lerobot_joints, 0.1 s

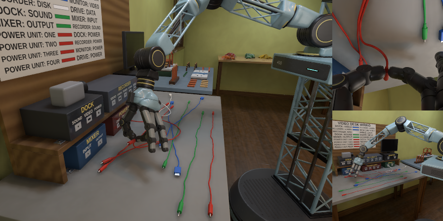R joints 14 69 45 83 -44 29 -99, 866 268 82, 19 37 -91, -74 67 11, 4, tips 0 -16 158, 30 100 175, 0 11 161, -30 95 176. Torso joints 582. Camera 847 884 421, -12 -93 -35, -99 12 2
{"j1.pos": 14.5, "j2.pos": 68.7, "j3.pos": 45.0, "j4.pos": 82.7, "j5.pos": -43.7, "j6.pos": 29.5, "j7.pos": -98.6, "grip.pos": 3, "thumb_x.pos": 0.0, "thumb_y.pos": -16.4, "thumb_z.pos": 157.7, "index_x.pos": 30.3, "index_y.pos": 99.9, "index_z.pos": 174.7, "middle_x.pos": 0.0, "middle_y.pos": 10.8, "middle_z.pos": 160.6, "ring_x.pos": -30.3, "ring_y.pos": 94.7, "ring_z.pos": 176.1, "t1.pos": 582.4}

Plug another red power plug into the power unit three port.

{"j1.pos": 16.9, "j2.pos": 64.8, "j3.pos": 40.8, "j4.pos": 88.3, "j5.pos": -42.8, "j6.pos": 24.1, "j7.pos": -91.3, "grip.pos": 0, "thumb_x.pos": 0.0, "thumb_y.pos": 2.5, "thumb_z.pos": 144.7, "index_x.pos": 30.3, "index_y.pos": 100.0, "index_z.pos": 174.6, "middle_x.pos": 0.0, "middle_y.pos": -18.2, "middle_z.pos": 137.6, "ring_x.pos": -30.3, "ring_y.pos": 94.5, "ring_z.pos": 176.3, "t1.pos": 582.4}
